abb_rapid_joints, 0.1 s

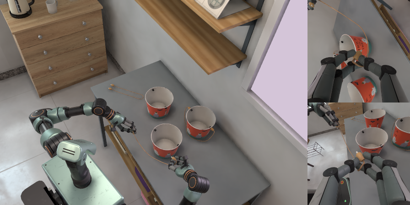R joints 22 9 119 66 -103 60, 491 -77 256, 21 81 -55, 94 -33 -12, 0, tips 0 -6 144, 12 17 149, -12 -1 142. L joints -2 64 131 83 -58 -17, 459 218 219, 44 -61 -66, -41 52 -75, 0, tips 0 7 142, 12 -14 148, -12 5 140. Torso joints 696. Base. Camera -88 -508 1576, 44 46 -77, 75 -66 4
T_ROB_R: MoveAbsJ [21.9,8.7,118.8,65.8,-103.1,60.2], vmax, fine, tool0;
T_ROB_R: g_MoveTo 0.0;
T_ROB_R: Set_thumb [0.0,-6.2,143.8];
T_ROB_R: Set_index [11.5,16.7,148.7];
T_ROB_R: Set_middle [-11.5,-1.0,141.9];
T_ROB_L: MoveAbsJ [-2.4,64.3,131.2,83.0,-57.9,-17.2], vmax, fine, tool0;
T_ROB_L: g_MoveTo 0.0;
T_ROB_L: Set_thumb [0.0,7.1,142.2];
T_ROB_L: Set_index [11.5,-14.4,147.6];
T_ROB_L: Set_middle [-11.5,4.8,140.0];
Set_torso [695.8];
Set_base [0.0,0.0,0.0];

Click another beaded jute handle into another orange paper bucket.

T_ROB_R: MoveAbsJ [21.1,7.2,117.0,62.6,-104.6,58.0], vmax, fine, tool0;
T_ROB_R: Set_thumb [0.0,6.7,137.9];
T_ROB_R: Set_index [11.5,-4.4,140.6];
T_ROB_R: Set_middle [-11.5,-2.3,141.2];
T_ROB_L: MoveAbsJ [-4.6,67.7,131.2,84.1,-54.0,5.1], vmax, fine, tool0;
T_ROB_L: Set_thumb [0.0,-18.3,125.2];
T_ROB_L: Set_index [11.5,16.1,131.8];
T_ROB_L: Set_middle [-11.5,14.4,134.2];
Set_base [0.2,0.1,0.0];
